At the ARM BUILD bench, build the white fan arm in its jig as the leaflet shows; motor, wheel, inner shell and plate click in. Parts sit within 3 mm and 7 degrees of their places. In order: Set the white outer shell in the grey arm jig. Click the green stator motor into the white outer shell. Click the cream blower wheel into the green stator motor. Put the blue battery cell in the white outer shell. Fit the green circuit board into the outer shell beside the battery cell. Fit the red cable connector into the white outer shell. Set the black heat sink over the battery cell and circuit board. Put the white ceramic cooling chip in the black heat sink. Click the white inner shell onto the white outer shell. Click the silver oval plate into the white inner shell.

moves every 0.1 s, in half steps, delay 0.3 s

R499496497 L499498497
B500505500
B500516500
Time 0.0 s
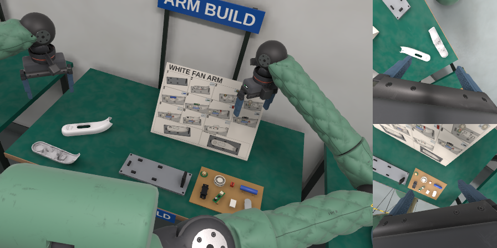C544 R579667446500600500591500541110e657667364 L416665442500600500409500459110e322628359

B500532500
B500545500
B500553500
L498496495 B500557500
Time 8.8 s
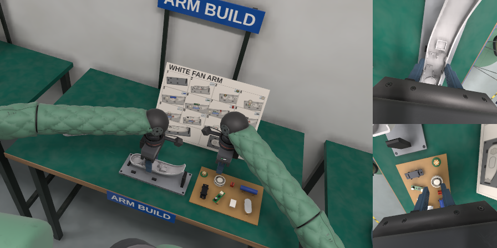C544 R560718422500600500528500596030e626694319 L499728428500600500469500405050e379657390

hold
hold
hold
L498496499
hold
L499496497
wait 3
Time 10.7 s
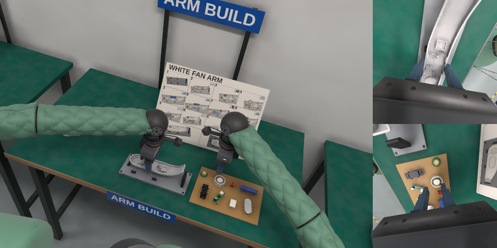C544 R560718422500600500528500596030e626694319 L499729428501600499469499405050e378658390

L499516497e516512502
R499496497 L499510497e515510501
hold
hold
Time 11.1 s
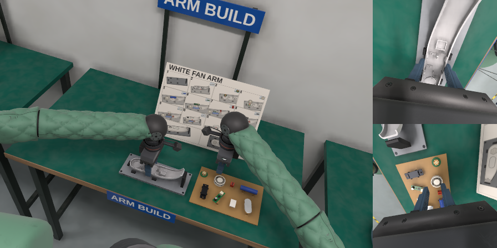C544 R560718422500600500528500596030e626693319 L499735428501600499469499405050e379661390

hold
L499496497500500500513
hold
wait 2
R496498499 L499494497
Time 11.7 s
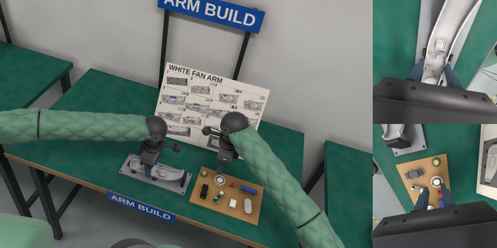C544 R560718422500600500528500596030e626694319 L499736428501600499469499405050e379661390

R487510506e495510519 L499480497
R475524516e492518531 L493466502500498500500
R465536523e494504538 L470458516500492500500
R463540524 L442460533500488500500
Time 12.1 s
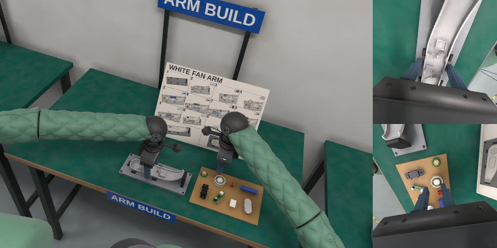C544 R560718422500600500528500596030e625695320 L499735428501600499469499405063e379660390

R469530518 L422466547500484500500
R479518511 L413472552500480500500
R488510504 L410476555500480500500e453490493
R493504502e499492513 L410480555500480500507
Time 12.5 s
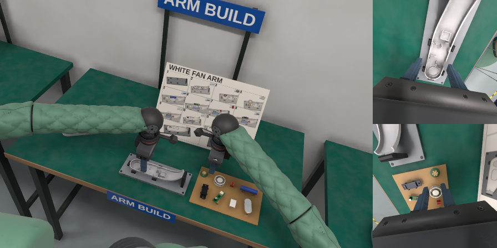C544 R553726428500600500528500596030e625694327 L491728433501600499475499403063e370657390

L413482554502480501500
R498496499 L410480555502480501500
L408488555499480502500
L409486557499480502500
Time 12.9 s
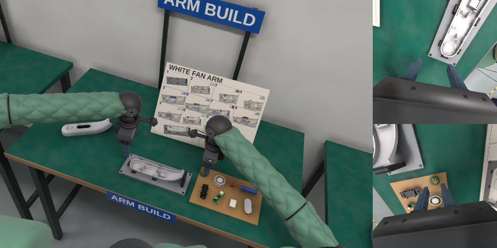C544 R551729429500600500528500596030e625693329 L472723445501600499490499401063e358653388

L410488555500478500500
L408490555502478501500
L408492555502480501500e477504493
L410496555502480501500e484506496
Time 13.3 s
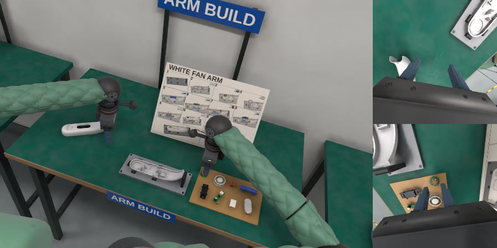C544 R551729429500600500528500596030e625693329 L453721458500600499505499400070e348653385

L424502546500484500500e494512500
L439506536499486502500e500514500
L461510523502492501500e509514505
L476510512502494501500
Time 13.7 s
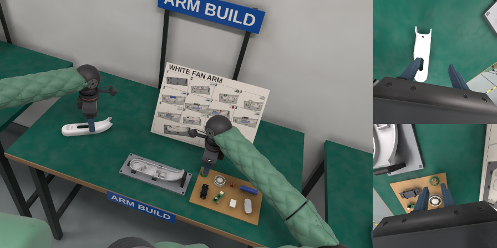C544 R551729429500600500528500596030e625693329 L434720470500600500520500402070e341654383

L488508504
L494506500
L498502499
hold
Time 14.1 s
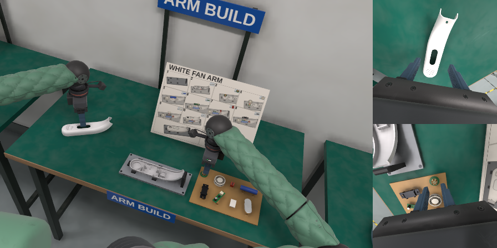C544 R551729429500600500528500596030e625693328 L427723475500600499526499403070e340655383

L499498497
hold
hold
hold
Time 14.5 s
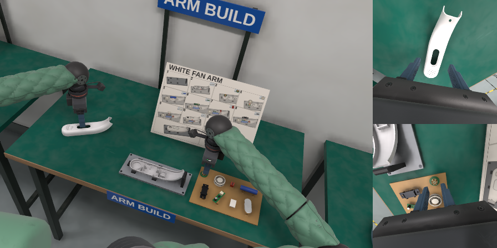C544 R551729429500600500528500596030e625693328 L426724475500600500526500403070e340655383

R499512497
R499528497e495512507
R499530497e493524506 L499496497
R499522497e493520506
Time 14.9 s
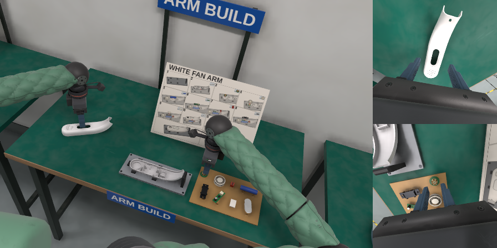C544 R551730429500600500528500596030e625693328 L426724475500600500526500403070e340655383

R499514497e498506506
R499508497e500498506
Re498498510
R499498497
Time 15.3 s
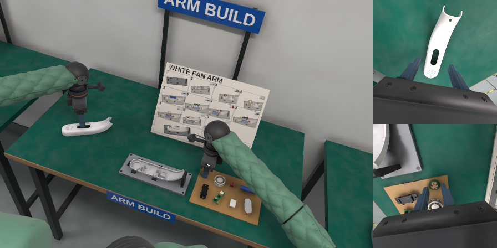C544 R551736429500600500528500596030e624698327 L426724475500600500526500403070e340655383

hold
hold
R499496497500500500470
hold
hold
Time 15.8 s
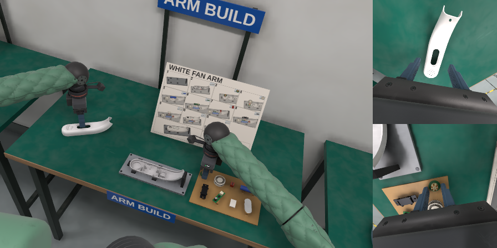C544 R551737429500600500528500596030e624698327 L426724475500600500526500403070e340656383

hold
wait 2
R497484497
R494464498
R472444500
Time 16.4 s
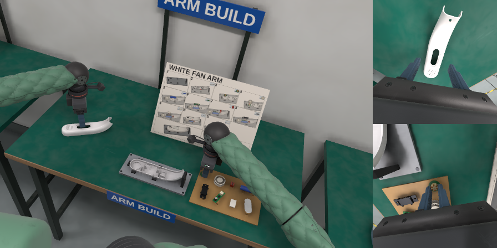C544 R551737429500600500528500596016e624698327 L426724475500600500526500403070e340656383

R442434501
R414436501
R397448501500502500500e492424593
R390464501
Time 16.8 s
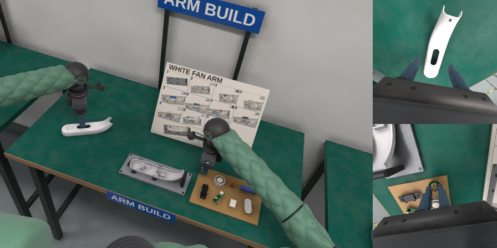C544 R547729429500600500528500596016e623695334 L426724475500600500526500403070e339656383

R388474502500502500500
R386480501
R386488501
R386496501499502502500
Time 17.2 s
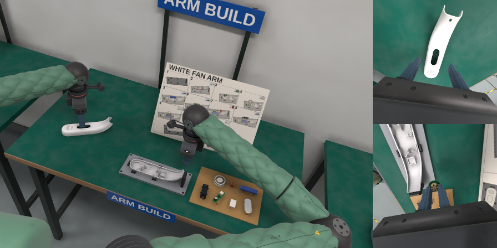C544 R525720430501600500529500596016e620678353 L426724475500600500526500403070e340656383

R386506501
R397522501e434402599
R421540499501500503500e440426578
R449546499e450446558
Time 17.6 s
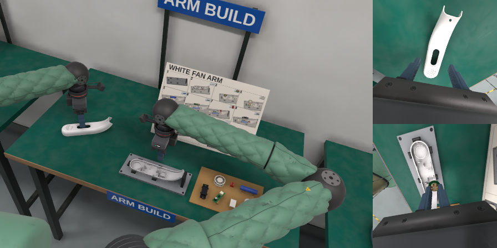C544 R501719431501600500530500595016e610654376 L426724475500600500526500403070e340655383

R477534500
R490524498
R497516497
R499508497
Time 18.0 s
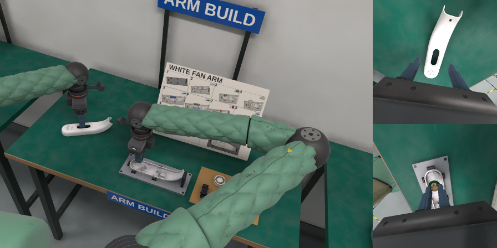C544 R487727432501600500531500595016e601643387 L426724475500600500526500403070e340655383

hold
hold
hold
hold
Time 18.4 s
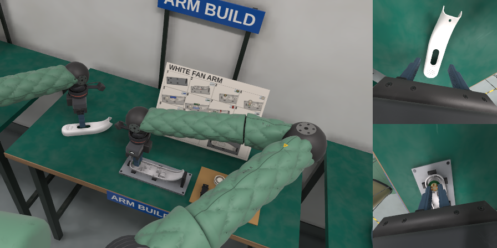C544 R486730432500600500531500595016e600643388 L426724475500600500526500403070e339655383

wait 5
R498508499
R500518500e489486513
R501520498e483480515
R501514498e484480513
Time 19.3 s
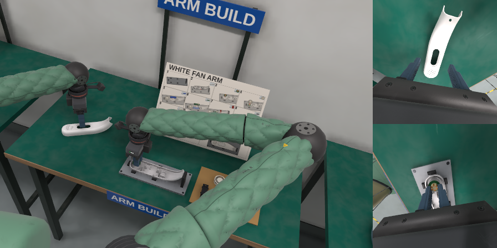C544 R486731432500600500531500595016e600643389 L426724475500600500526500403070e340655383

R499512497
R499514497
R499522497
R499526497
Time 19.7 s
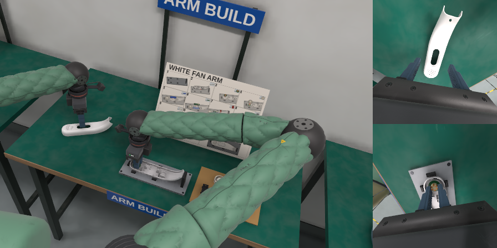C544 R486735432500600500530500595016e598640390 L426724475500600500526500403070e340655383

R501524498
R501522498
R501512498500502500500
R501502498
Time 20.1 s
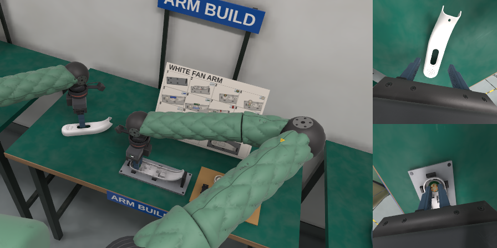C544 R486735432500600500530500595016e598639390 L426724475500600500526500403070e340656383

R501496498
R499490497
hold
R499490497
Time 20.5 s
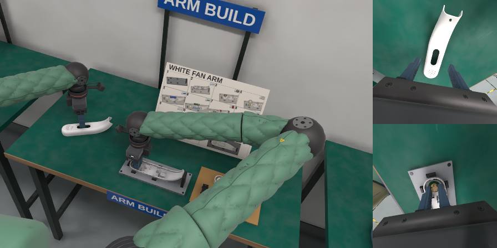C544 R486735432500600500531500595016e598640390 L426724475500600499526500403070e340656383

hold
hold
hold
R499500497
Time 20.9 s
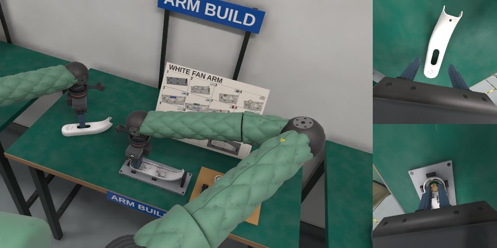C544 R486735432500600500531500595016e598639390 L426724475500600500526500403070e339655383

R499504497
hold
R501504498500500500510
R501500498500500500505
hold
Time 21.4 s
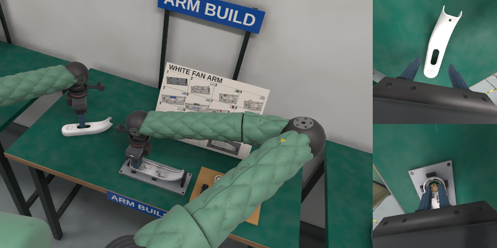C544 R486735432500600500531500595016e598639390 L426724475500600500526500403070e340655383

hold
hold
R499498497
R499494497
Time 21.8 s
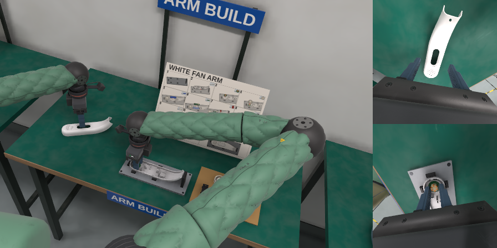C544 R486735432500600500531500595021e598639390 L426724475500600500526500403070e340655383

R501478496
R508460497
R537446493
R571442489500500500533
R592452484500502500500
R596464484
